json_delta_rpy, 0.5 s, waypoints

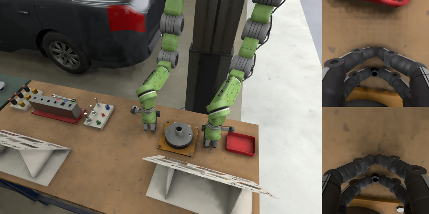R 511 -222 15, 0 0 -100, -99 -16 0, 0, tips 18 -7 146, 18 7 146, -18 12 146, -18 -13 146. L 527 82 15, 0 0 -100, 99 17 0, 0, tips 18 7 146, 18 -7 146, -18 -13 146, -18 12 146. Base. Camera 1067 32 885, -61 -21 -76, -28 96 -4

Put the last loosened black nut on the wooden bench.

{"right": {"position": {"x": 0.5, "y": -0.2, "z": -0.2}, "grip": 0.26, "thumb": {"thumb_x": 0.0, "thumb_y": -20.8, "thumb_z": 1.0}, "index": {"index_x": 0.0, "index_y": 20.3, "index_z": 1.0}, "middle": {"middle_x": 0.0, "middle_y": 15.2, "middle_z": 0.0}, "ring": {"ring_x": 0.0, "ring_y": -14.2, "ring_z": 0.0}}, "left": {"position": {"x": 0.0, "y": 0.0, "z": -0.1}, "rotation": {"roll": 0.0, "pitch": 0.1, "yaw": 0.0}, "grip": 0.23, "thumb": {"thumb_x": 0.0, "thumb_y": 18.7, "thumb_z": 1.1}, "index": {"index_x": 0.0, "index_y": -18.3, "index_z": 1.0}, "middle": {"middle_x": 0.0, "middle_y": -12.3, "middle_z": 0.3}, "ring": {"ring_x": 0.0, "ring_y": 13.1, "ring_z": 0.0}}, "base": {"forward": 0.0, "left": -0.1, "turn_left": 0.0}}
